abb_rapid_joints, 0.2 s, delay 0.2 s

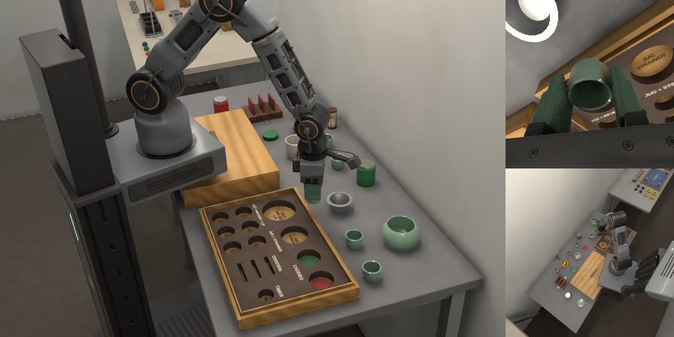R joints 51 36 117 1 27 -11, 310 -307 905, 0 0 -100, -65 -76 -1, 40. Torso joints 581. Base. Camera -351 -1250 1725, 39 74 -55, 86 -51 -7
MoveAbsJ [51.0,35.9,117.3,0.7,26.9,-11.3], vmax, fine, tool0;
g_MoveTo 40.4;
Set_torso [580.7];
Set_base [0.0,0.0,0.0];

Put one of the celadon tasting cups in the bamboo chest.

MoveAbsJ [61.2,28.8,134.7,0.2,16.8,-18.2], vmax, fine, tool0;
g_MoveTo 37.0;
Set_base [0.1,0.0,0.0];
